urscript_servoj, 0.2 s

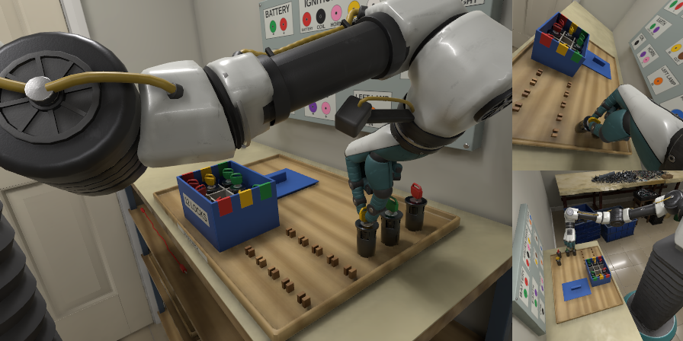R joints 43 45 53 75 -96 -78, 493 -500 940, 5 8 -100, 51 86 9, 0, tips 15 35 124, 17 54 126, 6 44 74, -10 40 66, -22 39 59. Torso joints 391. Base. Camera 118 -673 1163, 66 67 -35, 68 -73 -11
servoj([0.7433, 0.7900, 0.9207, 1.3098, -1.6747, -1.3691])
rq_move(255)
set_thumb([0.015, 0.035, 0.124])
set_index([0.017, 0.054, 0.126])
set_middle([0.006, 0.044, 0.074])
set_ring([-0.010, 0.040, 0.066])
set_little([-0.022, 0.039, 0.059])
set_torso([0.391])
set_base([0.000, 0.000, 0.0000])

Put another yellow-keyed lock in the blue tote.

servoj([0.7429, 0.7958, 0.9339, 1.3154, -1.6810, -1.3575])
rq_move(254)
set_thumb([0.016, 0.048, 0.120])
set_index([0.019, 0.043, 0.121])
set_middle([0.006, 0.044, 0.071])
set_ring([-0.010, 0.040, 0.063])
set_little([-0.021, 0.040, 0.057])
